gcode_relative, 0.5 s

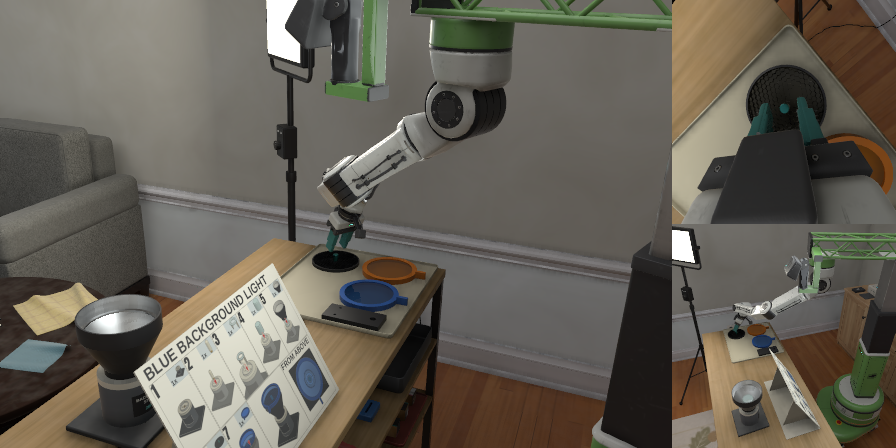R 918 -300 864, 43 -8 -90, -20 -98 -1, 38. Base. Camera -286 984 1608, 64 -68 -36, -72 -69 1

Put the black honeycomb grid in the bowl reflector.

G91 G1 X8.6 Y0.3 Z-30.3 A-0.2 B0.1 C0.3 S0.0
